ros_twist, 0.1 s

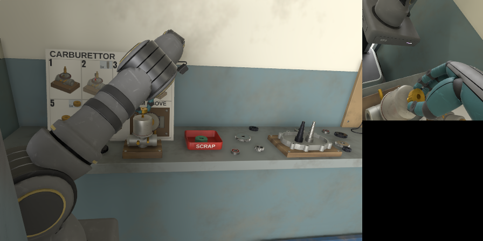R 447 -147 146, 0 0 -100, -49 87 0, 19, tips 13 22 105, 21 53 105, 5 54 105. Base. Camera -227 -163 376, 92 -14 -36, -13 -99 6

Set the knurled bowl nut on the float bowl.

twist: {linear: {x: -0.009, y: 0.004, z: -0.028}, angular: {x: 0.00, y: 0.00, z: 0.00}}
gripper: {position: 0.004}
thumb: {thumb_x: 0.000, thumb_y: 0.000, thumb_z: 0.000}
index: {index_x: 0.000, index_y: 0.000, index_z: 0.000}
middle: {middle_x: 0.000, middle_y: 0.000, middle_z: 0.000}
cmd_vel: {linear: {x: 0.000, y: 0.000}, angular: {z: 0.00}}
